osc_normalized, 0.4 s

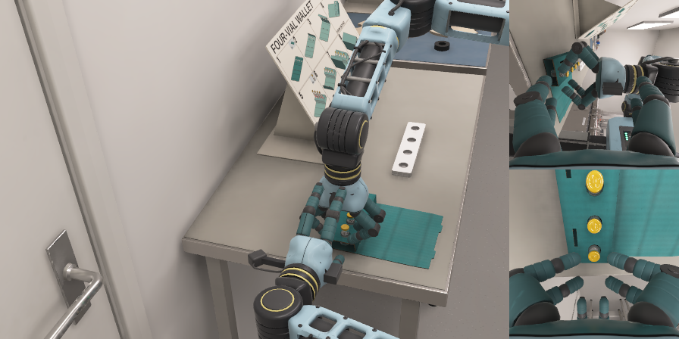R 459 -65 30, 0 0 -100, -96 29 0, 29, tips 19 -23 109, 19 23 109, -19 22 109, -19 -22 109. L 481 0 109, -29 -95 -8, -2 -8 100, 112, tips 19 66 131, 19 -66 131, -19 -67 131, -19 66 131. Base. Camera 470 761 765, 13 -81 -57, -99 -10 -8

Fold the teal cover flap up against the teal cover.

[-0.414, -0.032, 0.023, -0.030, -0.087, -0.013, 0.43, 0.000, 0.000, 0.000, 0.000, 0.000, 0.000, 0.000, 0.000, 0.000, 0.000, 0.000, 0.000, -0.003, -0.005, 0.002, 0.000, 0.000, 0.000, -1.00, 0.000, 0.000, 0.000, 0.000, 0.000, 0.000, 0.000, 0.000, 0.000, 0.000, 0.000, 0.000, 0.000, 0.000, 0.000]
